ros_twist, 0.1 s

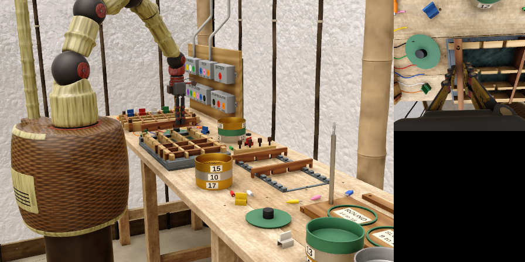R 656 144 108, 1 -1 -100, -39 -92 0, 17. Base. Camera -814 -1468 605, 68 69 -25, 71 -71 -3

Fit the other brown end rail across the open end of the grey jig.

twist: {linear: {x: 0.004, y: -0.005, z: -0.075}, angular: {x: 0.00, y: 0.00, z: 0.00}}
gripper: {position: 0.009}
cmd_vel: {linear: {x: 0.000, y: 0.000}, angular: {z: 0.00}}
